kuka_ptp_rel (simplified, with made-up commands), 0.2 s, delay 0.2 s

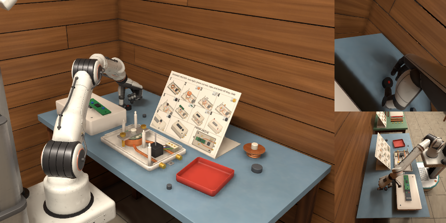R joints -39 49 61 -35 44 28, 718 495 21, -1 0 -100, 97 25 -1, 29, tips 23 31 155, 23 102 157, 9 62 105, -14 57 94, -30 56 84. Torso joints 441. Base. Camera -384 -929 787, 64 65 -41, 72 -70 2

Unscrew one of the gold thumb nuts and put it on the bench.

PTP_REL {A1 0.00, A2 -0.89, A3 -2.38, A4 0.16, A5 3.65, A6 -2.76}
GRIP(28.7)
